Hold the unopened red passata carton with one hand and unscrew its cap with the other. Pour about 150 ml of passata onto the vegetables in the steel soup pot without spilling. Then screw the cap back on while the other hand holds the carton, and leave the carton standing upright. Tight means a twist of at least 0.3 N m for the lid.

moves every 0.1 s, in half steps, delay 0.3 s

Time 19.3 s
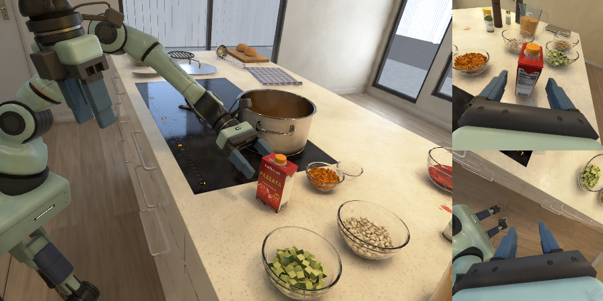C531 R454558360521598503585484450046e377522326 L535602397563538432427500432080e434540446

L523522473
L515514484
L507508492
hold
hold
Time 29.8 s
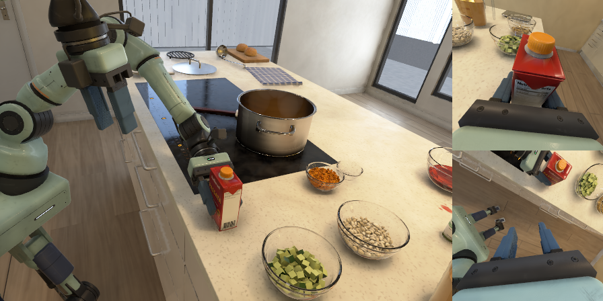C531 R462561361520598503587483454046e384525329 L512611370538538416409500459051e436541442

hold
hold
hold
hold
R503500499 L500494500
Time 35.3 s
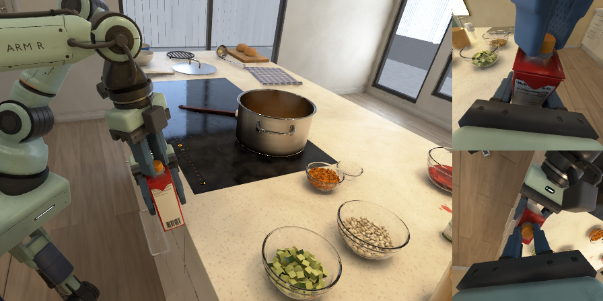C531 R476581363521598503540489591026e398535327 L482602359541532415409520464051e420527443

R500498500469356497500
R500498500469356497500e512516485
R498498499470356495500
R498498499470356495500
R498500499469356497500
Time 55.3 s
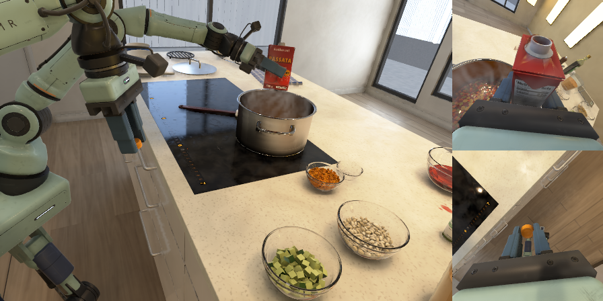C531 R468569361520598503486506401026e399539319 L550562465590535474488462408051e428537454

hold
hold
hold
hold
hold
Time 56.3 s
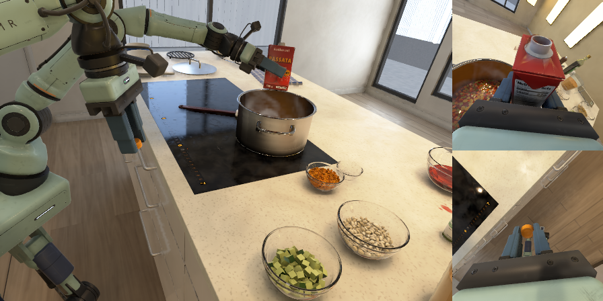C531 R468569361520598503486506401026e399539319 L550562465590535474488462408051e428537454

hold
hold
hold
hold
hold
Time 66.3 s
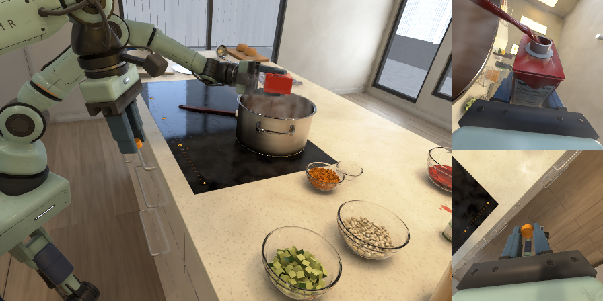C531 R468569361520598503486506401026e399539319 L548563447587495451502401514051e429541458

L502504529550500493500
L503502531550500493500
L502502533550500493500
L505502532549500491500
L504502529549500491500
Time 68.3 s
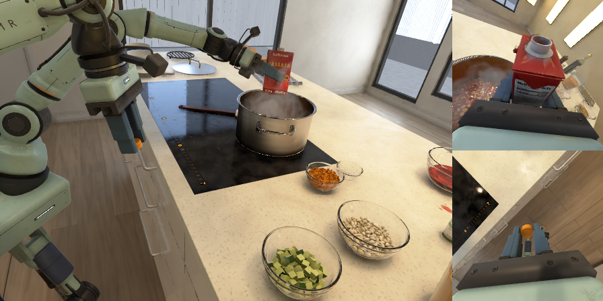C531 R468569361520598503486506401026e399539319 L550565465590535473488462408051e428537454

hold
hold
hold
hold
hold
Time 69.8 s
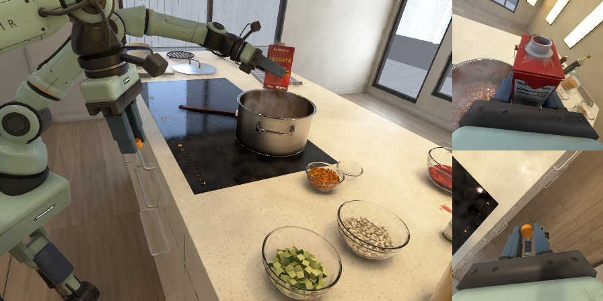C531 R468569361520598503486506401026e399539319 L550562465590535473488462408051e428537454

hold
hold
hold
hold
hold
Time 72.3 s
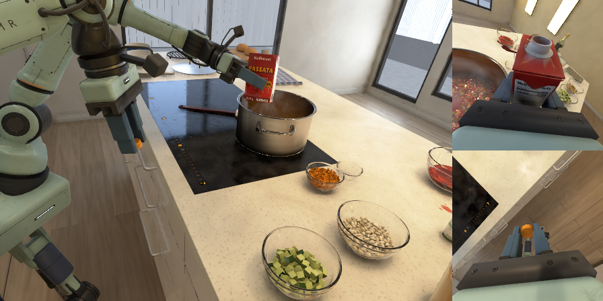C531 R468569361520598503486506401026e399539319 L534563438585530457464474411051e414526451

L425546388514534486500
L426556390514534486500
L428566393514534486500
L428570393514534486500
L427574395516534487500
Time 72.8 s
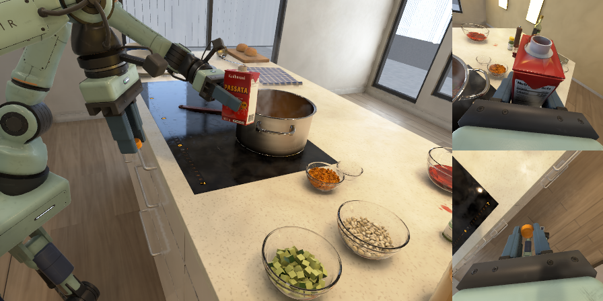C531 R468569361520598503486506401026e399539319 L519570414576527441442487419051e406522449

L428576397516534487500
L428576397516536487500
L428574397514536486500
L430570398514534486500
L429562400512530485500
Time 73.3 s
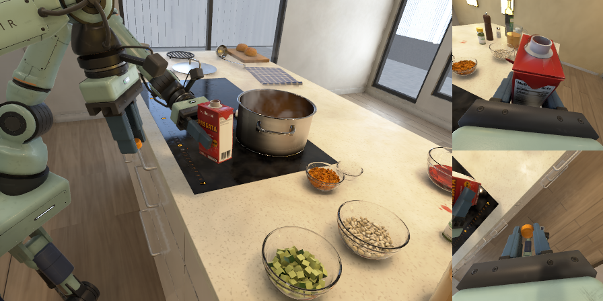C531 R468569361520598503486506401026e399539319 L504584393563528428424501435051e408523448

L431552405511528487500
R506502500 L436540411510524491500
R515506501 L443530420509520493500
R528514504 L453518433507516494500
R536522505 L463512447504512495500
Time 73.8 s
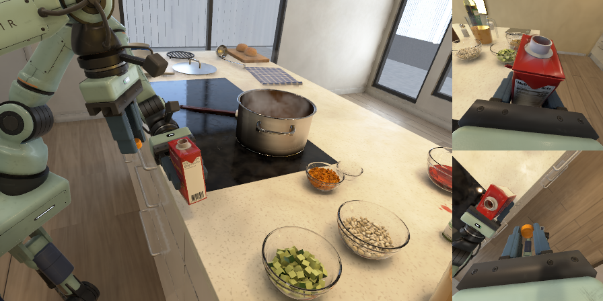C531 R468569361521598503486506401026e399539319 L491597373549530418413514453051e416526446

R536528505 L472504461503508497500
R531532503 L481502476
R518528503 L490500488501502498500
R510522502 L494500493501502498500
R504514500
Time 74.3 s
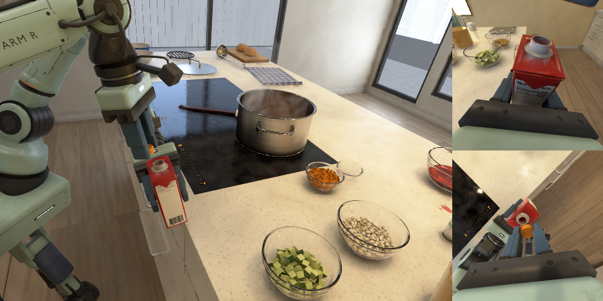C531 R473573362520598503486506401026e403542321 L483601360542532415409519463051e419527443

hold
hold
hold
hold
hold
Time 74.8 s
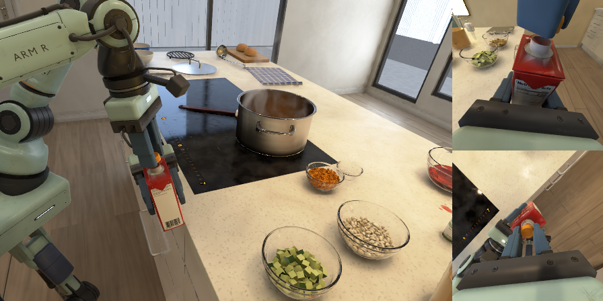C531 R475577362520598503486506401026e404543321 L482601359541532415409520464051e420527443

hold
L501500503
hold
hold
hold
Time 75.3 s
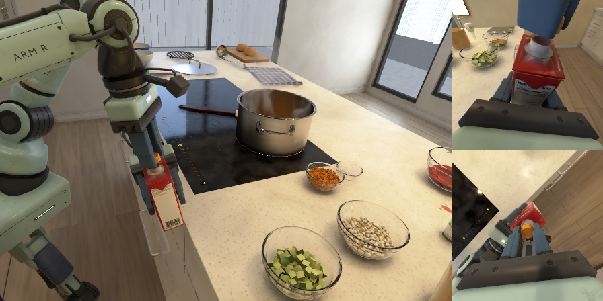C531 R475577362520598503486506401026e404543321 L482601359541532415409520464051e420527443

L500498500
hold
hold
hold
hold
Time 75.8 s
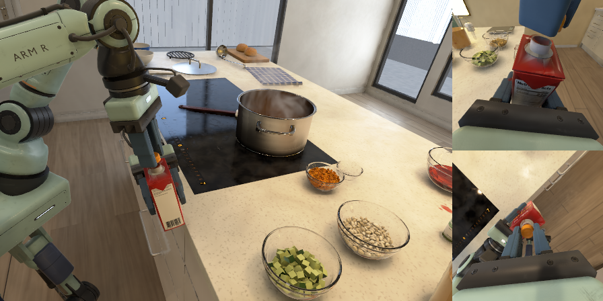C531 R475577362520598503486506401026e404543321 L482601359541532415409520464051e420527443

hold
hold
hold
hold
hold
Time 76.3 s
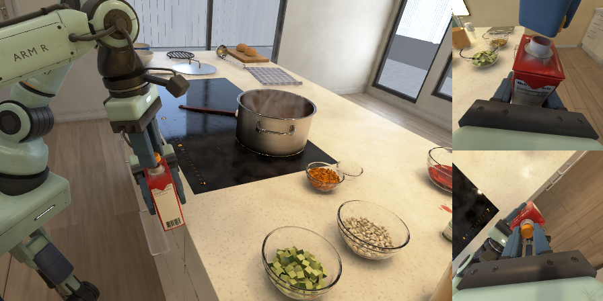C531 R475577362520598503486506401026e404543321 L482601359541532415409520464051e420527443

hold
hold
R500502500
R502504501
R502510501
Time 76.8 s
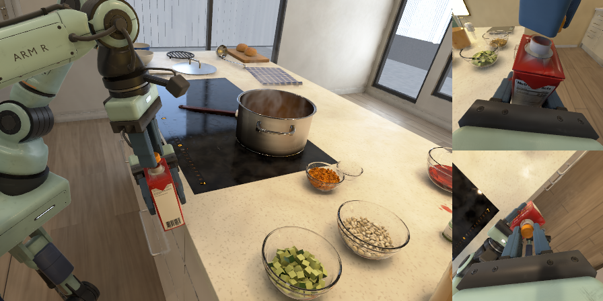C531 R475577362520598503486506401026e404543321 L482601359541532415409520464051e420527443

R504516501
R504518501
R504520501
R503516499
R503512499
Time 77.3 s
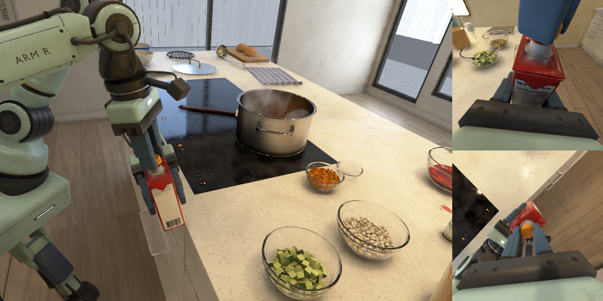C531 R476578363520598503486506401026e404544321 L482601359541532415409520464051e420527443

hold
R500502500502508501500
R500502500508544501500e501500498
R500502500518588503500
R500502500525622503500
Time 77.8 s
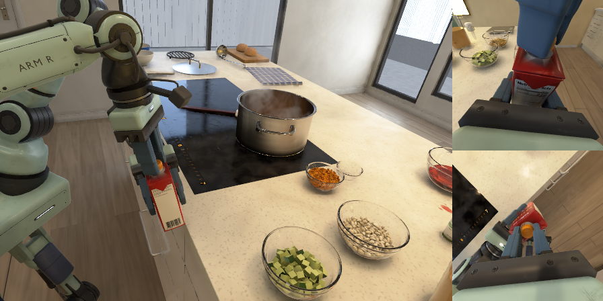C531 R476581363520598503486506401026e405545320 L482602359541533415409520464051e420527443

R500502500528638504500
R500502500528644504500
R500502500530644505500e491488507
R500502500530644505500
R500502500531644503500
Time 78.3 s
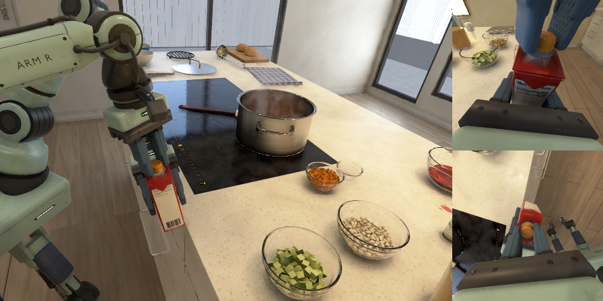C531 R476581363521598503429517432026e404543321 L482602359541533415409520464051e420527443

R500502500528644504500
R500502500528644504500
R500502500530644505500e492490510
R500502500531646503500
R498502499531646503500
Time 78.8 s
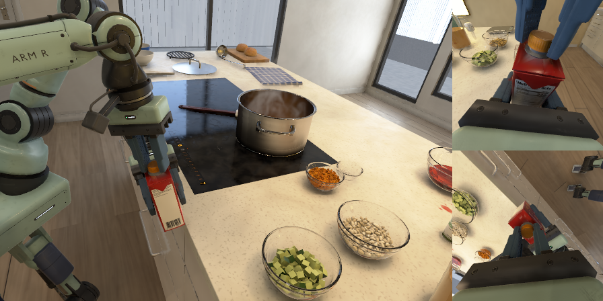C531 R476581363521598503406519527026e402540322 L482602359541532415409520464051e420527443

R498502499530644505500
R500502500530644505500
R500504500530644505500
R500502500530644505500e494490510
R500502500531644503500
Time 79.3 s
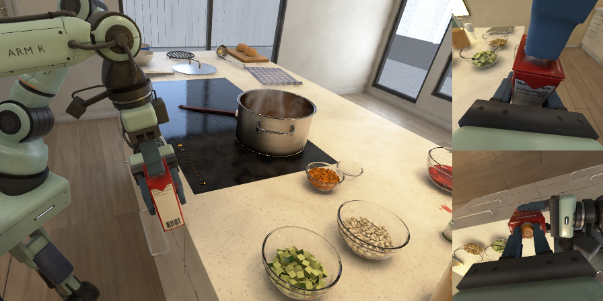C531 R476581363521598503473503596026e400537325 L482601359541532415409520464051e420527443

R500502500531644503500
R500502500530644505500
R499502502530644505500
R500502500528640504500
R500502500525622503500e495494509
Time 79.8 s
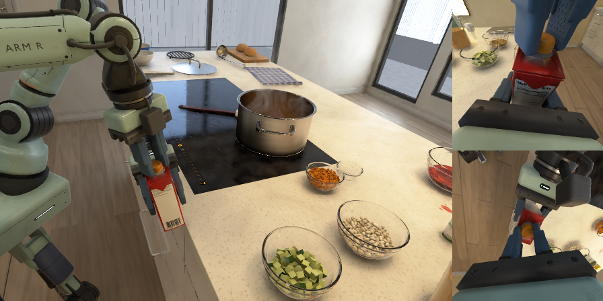C531 R476581363521598503566483573026e398535327 L482602359541532415409520464051e420527443

R500502500521600502500
R500502500516582502500
R500502500515572501500
R499502502510550502500
R500502500506530500500
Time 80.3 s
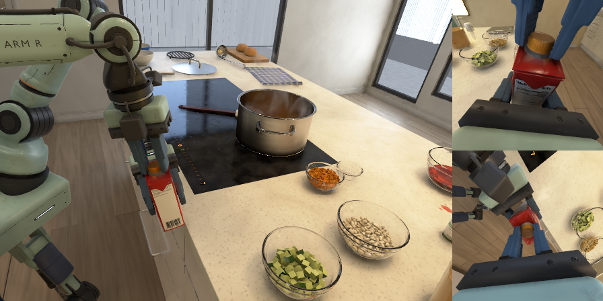C531 R476581363520598503598480494026e397533330 L482602359540532414409520465051e420527443

R502500501
hold
hold
hold
hold
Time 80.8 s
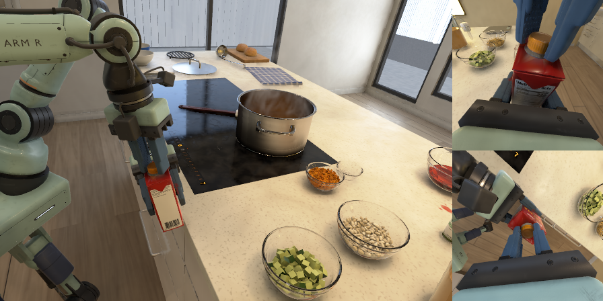C531 R476582363520598503593481470026e396532331 L482602359538533414408520467051e420528443

hold
hold
hold
hold
hold
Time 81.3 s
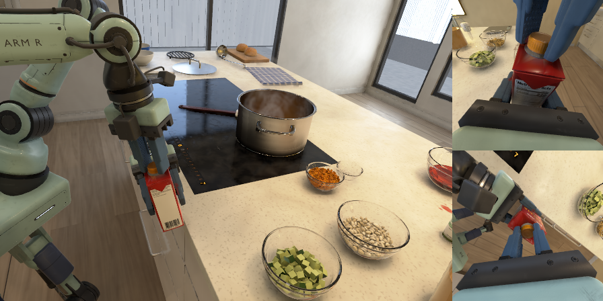C531 R476582363520598503593482470026e396532331 L482602359538533414408520467051e420528443

hold
hold
hold
R500500500503506499524
hold
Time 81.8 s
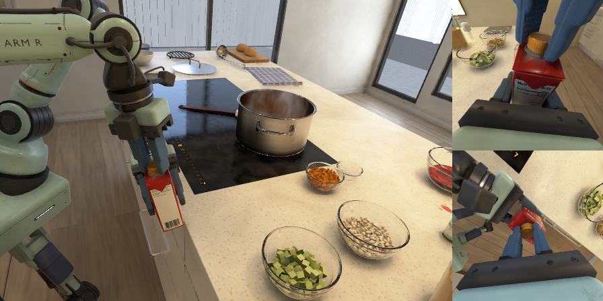C531 R476582363520598503593482469026e396532331 L482602359538533414408520467051e420528443

hold
R500500500500504500500
hold
R500492500
R496482499
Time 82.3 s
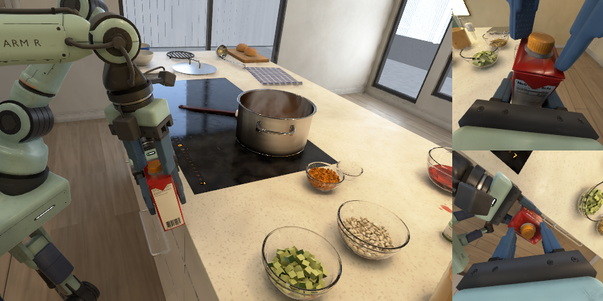C531 R476582363521598503593482467050e396532330 L482601359541532415409520464051e420527443

R488462498
R479442498
R460428498 L507498505499498502500
R440424494 L518498509499496502500
R418428490 L543500521499492504500
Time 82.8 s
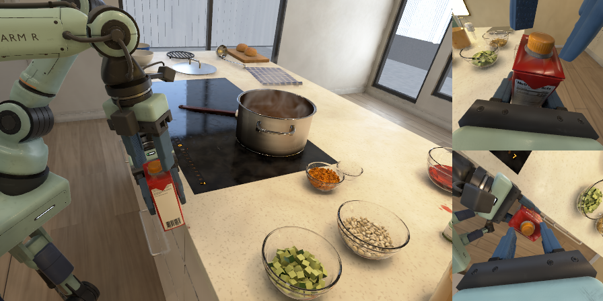C531 R476578362521598503592482467050e396532331 L482601359541532415409520464051e420527443

R404434489 L568500530498488506500
R410446489 L595502543496482509500
R428458492 L615502553496478511500
R455474495 L626504557496476511500
L631502561496476511500
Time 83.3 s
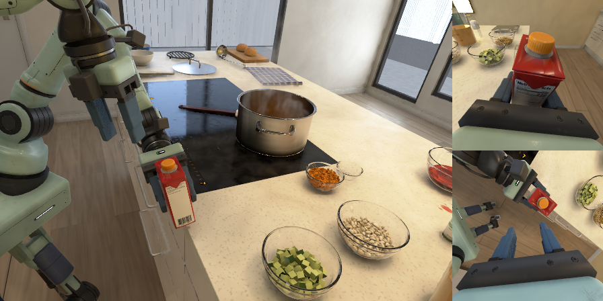C531 R462564361521598503592481467050e385525329 L489602363544533416410517460051e421528443

L633502562495476513500
L633502562495476513500
L631504561495476513500
L628504562496476511500
L616510555496478509500
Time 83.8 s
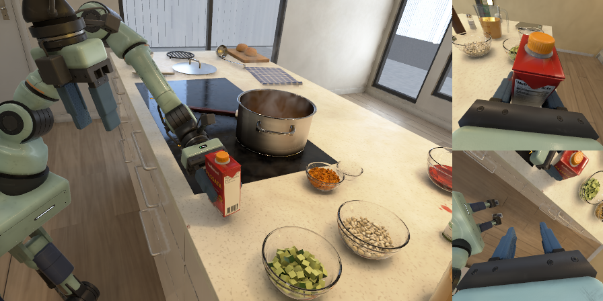C531 R454560360521598503592481467050e377522326 L514603374554535423416508446051e429534443

L602516548497482507500
L576526536498486506500
L551530524
L529530513
L514526508
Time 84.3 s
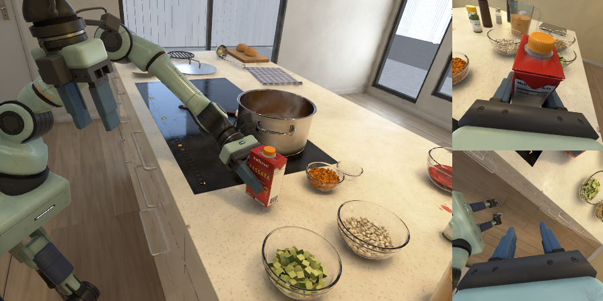C531 R454560360521598503592482467050e377522326 L538605386562537431425501434051e438544442

L506518502
L502510501
L500504500
hold
hold
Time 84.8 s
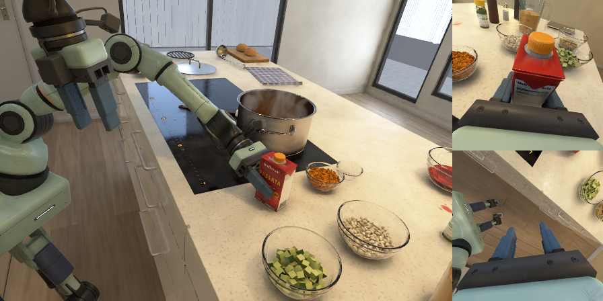C531 R454560360521598503592482467050e377522326 L543611388563537432427500432051e443550441

hold
hold
hold
hold
hold
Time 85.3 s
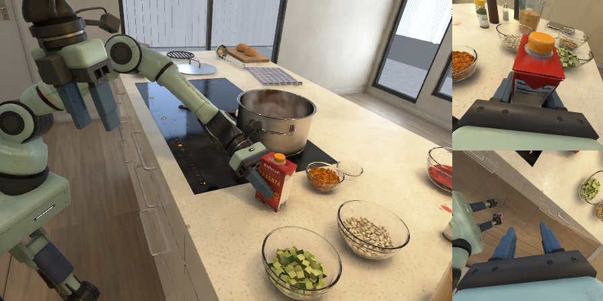C531 R454560360521598503592482467050e377522326 L543611388563537432427500432051e443550441

hold
hold
L500504500499500502529
hold
hold
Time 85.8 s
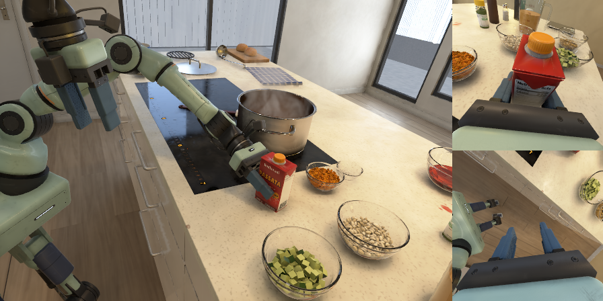C531 R454560360521598503592482467050e377522326 L543611388563537432427500432051e443550441

L500498500
hold
L497494503
L492490510
L481480521
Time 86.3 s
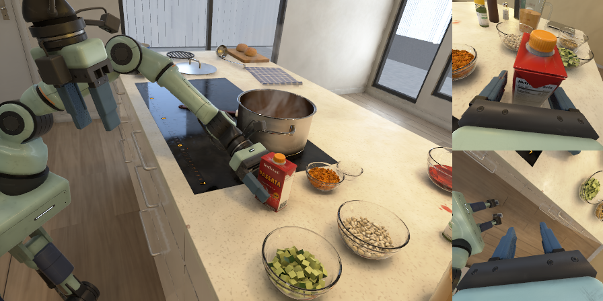C531 R454560360521598503592482467050e377522326 L543611388563538432427499432080e443551441

L471470532
L460458543
L452450552
L447444559
L444442562
